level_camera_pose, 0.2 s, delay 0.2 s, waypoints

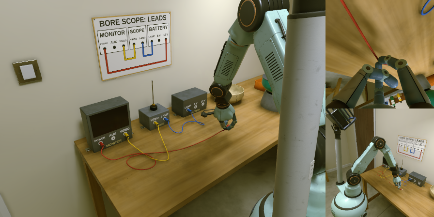R 287 576 909, 24 94 23, 49 -32 81, 13, tips 0 28 100, 6 1 144, -10 2 144. Base. Camera 629, -1 45 89, 100 3 0
R572644477524594523549468581013t500500500i500500500m500500500 B500500500

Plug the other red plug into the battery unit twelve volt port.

R572644488523593529520466592000i491497494m507500497 B499500500
